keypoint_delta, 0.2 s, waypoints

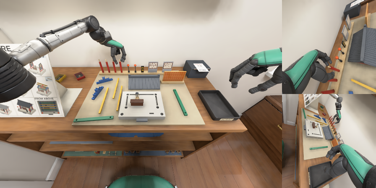R 330 202 223, -1 100 2, -77 -2 64, 31, tips 15 24 124, 24 69 125, 6 70 125, -10 40 66, -21 39 60. L -133 284 545, 0 100 1, -69 0 -72, 28, tips 15 -25 125, 24 -68 125, 6 -68 125, -10 -40 66, -22 -39 60. Base. Head 0 33. Camera 390, 0 73 68, 100 0 0

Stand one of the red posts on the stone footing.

R500500500503499497497499503t500501500i500500500m500500500r500500500l500500500 L500527501497500496503500503t500501500i500500500m500499500r501500499l501500500 B500500500 E496497
